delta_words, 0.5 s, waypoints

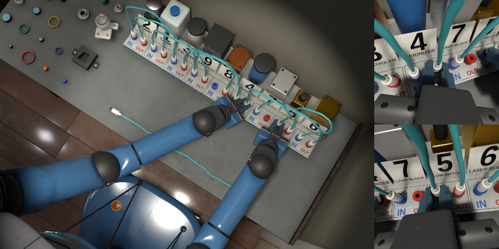R 289 1433 236, 38 66 65, 86 0 -50, 14. L 181 1432 306, 63 68 39, 53 0 -85, 14. Base. Camera 1497, 0 99 17, 100 0 0

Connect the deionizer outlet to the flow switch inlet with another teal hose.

R down 29 tipnear 2 tipleft 2 close 14 L down 27 tipnear 1 tipleft 2 close 14 B500500500
